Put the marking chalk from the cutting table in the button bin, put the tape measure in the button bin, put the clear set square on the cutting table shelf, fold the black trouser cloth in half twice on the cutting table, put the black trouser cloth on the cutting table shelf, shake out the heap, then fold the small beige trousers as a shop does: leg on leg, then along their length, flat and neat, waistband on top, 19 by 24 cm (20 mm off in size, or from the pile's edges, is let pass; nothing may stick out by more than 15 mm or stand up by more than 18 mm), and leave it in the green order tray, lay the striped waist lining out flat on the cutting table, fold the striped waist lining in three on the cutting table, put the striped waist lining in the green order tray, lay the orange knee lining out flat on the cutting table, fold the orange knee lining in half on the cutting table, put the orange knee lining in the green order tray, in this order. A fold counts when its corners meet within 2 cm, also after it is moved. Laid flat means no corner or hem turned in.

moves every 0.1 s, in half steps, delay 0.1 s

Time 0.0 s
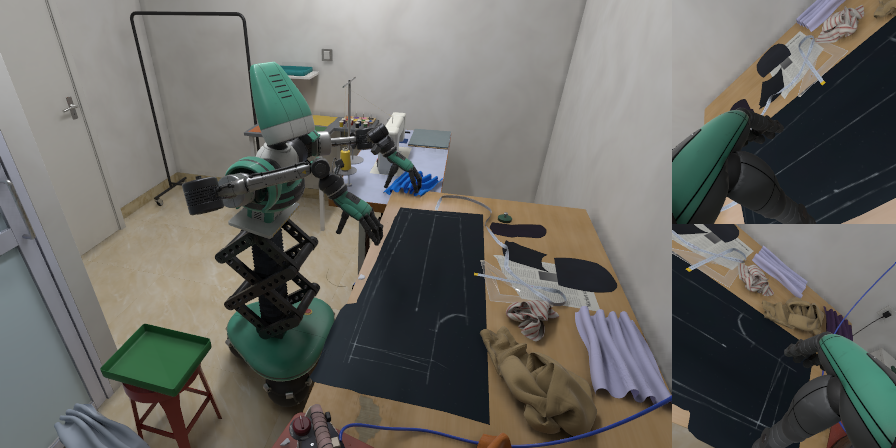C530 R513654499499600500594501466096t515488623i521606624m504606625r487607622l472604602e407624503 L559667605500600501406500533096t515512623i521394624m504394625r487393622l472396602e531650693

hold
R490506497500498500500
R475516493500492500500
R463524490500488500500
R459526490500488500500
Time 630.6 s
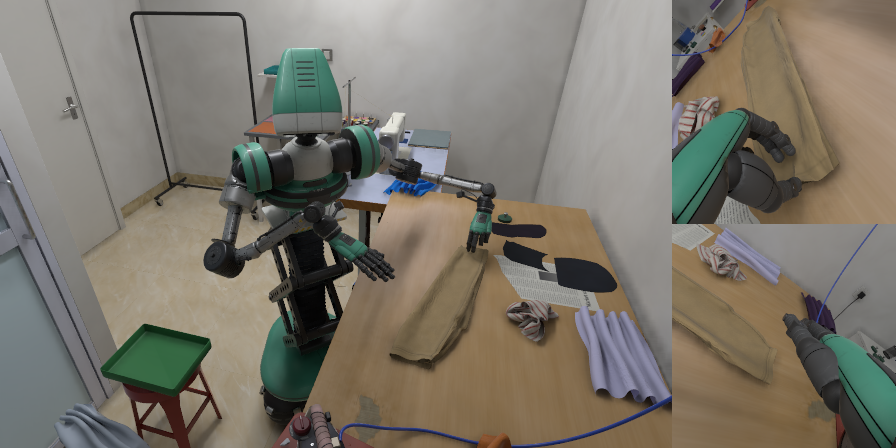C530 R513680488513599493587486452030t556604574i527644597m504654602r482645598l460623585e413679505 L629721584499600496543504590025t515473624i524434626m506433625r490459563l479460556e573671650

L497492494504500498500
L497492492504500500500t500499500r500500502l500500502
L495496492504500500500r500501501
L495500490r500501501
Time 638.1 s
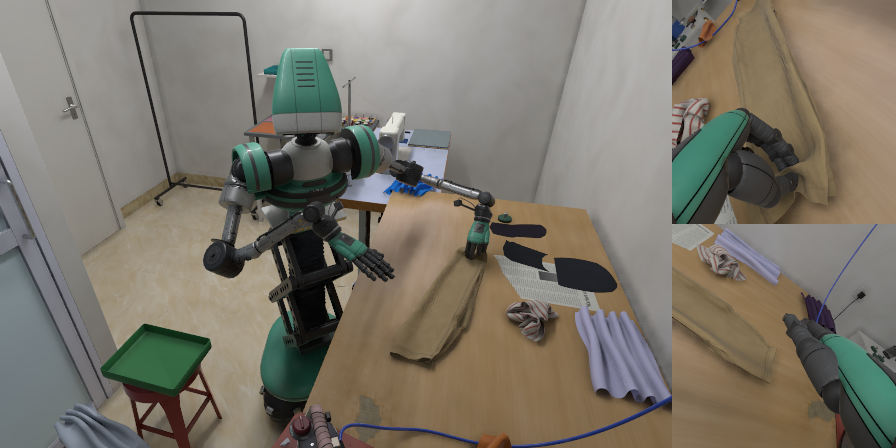C530 R513680488513599493587486452030t556604574i527644597m504654602r482645598l460623585e413679505 L625726575501600500543499590003t514467624i524450624m508449625r490460564l479460557e574672647

Lt505465484m497517491r500500497l500500498
Ll500500498
Li493513494m498518490r500499497l500500498
Lt505464483r500499497l500499498
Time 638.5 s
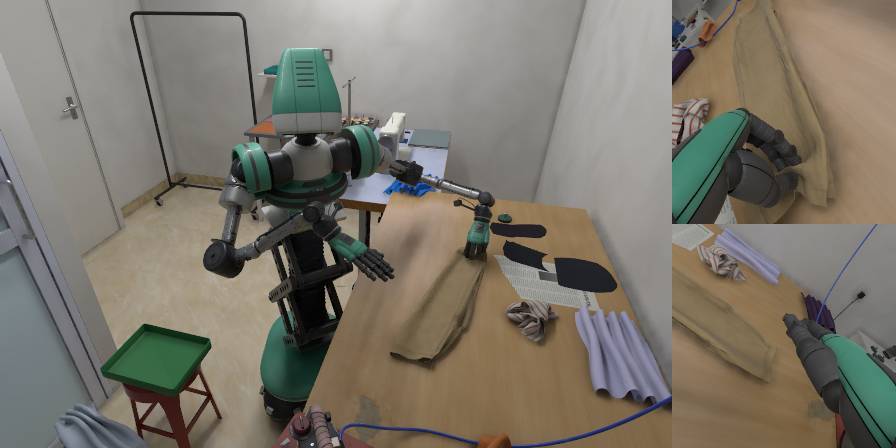C530 R513680488513599493587486452030t556604574i527644597m504654602r482645598l460623585e413679505 L625726575501600500543499590001t514466624i527452624m507449625r490460560l479460554e574672647

Lm498518490l500499498
Lr500499498l500499498
hold
L500508502i493513494m498519489r499499499
L500504502498500502500r499499499
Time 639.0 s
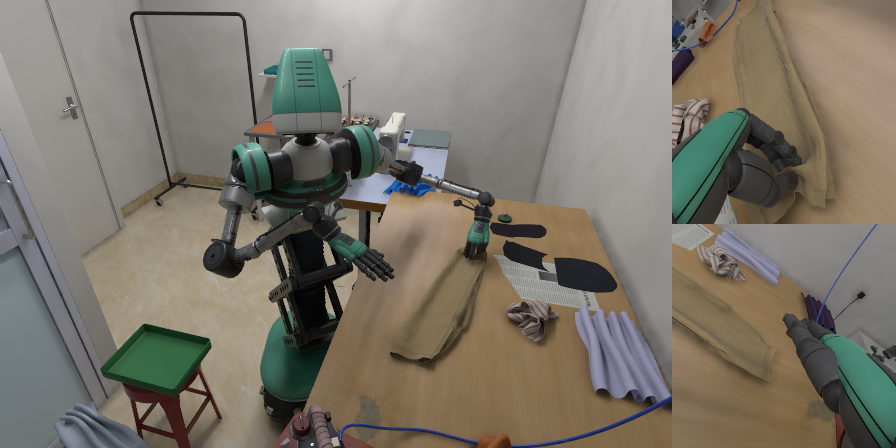C530 R513680488513599493587486452030t556604574i527644597m504654602r482645598l460623585e413679505 L625726575501600500543499590001t514466624i527452624m506449625r490459557l478459551e574672647

L500498500494500503500i494514493r499498499
L500488500492500505500i497516492m498519489
L500480498490500505500
L498474498488500505500t507464483
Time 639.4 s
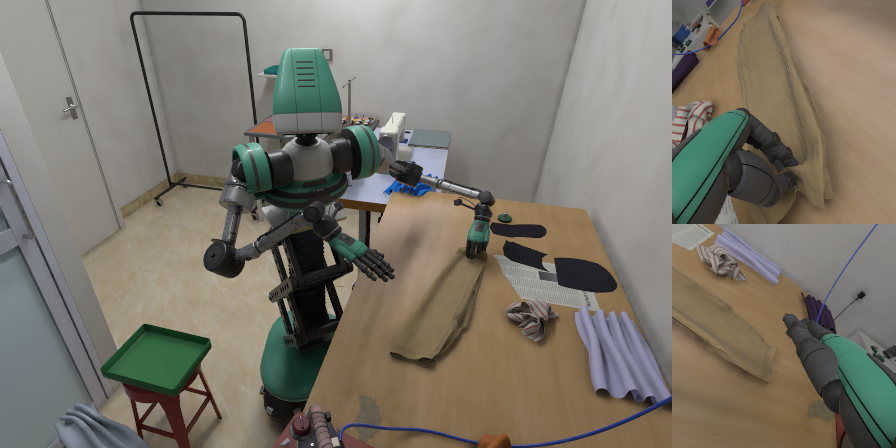C530 R513680488513599493587486452030t556604574i527644597m504654602r482645598l460623585e413679505 L625724575499600497543503590000t513465624i522451625m506449626r490457556l478458551e573673647

L498472496488500505500
L498474498490500505500
L500474498490500505500
L500480498492500505500e500496502
